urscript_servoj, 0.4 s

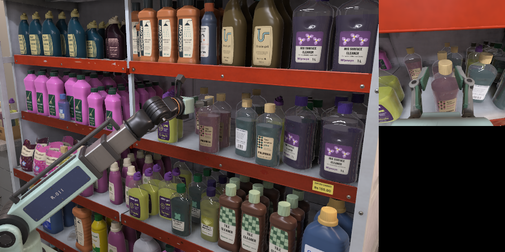R joints 42 127 58 58 52 -50 -39, 620 -329 1300, 100 -9 0, -9 -100 0, 57. Torso joints 467. Base. Camera -413 -1030 1530, 78 57 -25, 59 -81 0
servoj([0.7325, 2.2095, 0.058, 0.058, 0.9015, -0.8751, -0.6836])
rq_move(103)
set_torso([0.467])
set_base([0.000, 0.000, 0.0000])

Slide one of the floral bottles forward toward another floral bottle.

servoj([0.6718, 2.2393, 0.047, 0.047, 0.9023, -0.9067, -0.6672])
